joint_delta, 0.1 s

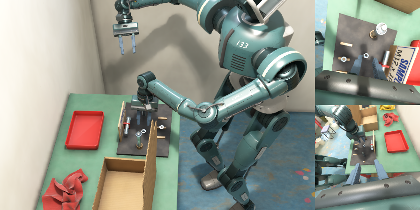R joints 3 75 6 103 -61 76 -57, 419 -342 251, 25 71 -66, 93 -36 -4, 40. L joints 67 -6 -82 68 -128 95 131, 480 -72 81, 18 14 -97, 85 -52 9, 30. Torso joints 432. Base. Camera 919 1006 1413, -29 -62 -73, -89 45 -2

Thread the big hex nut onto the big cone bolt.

L484503535466527487521500 B500500500
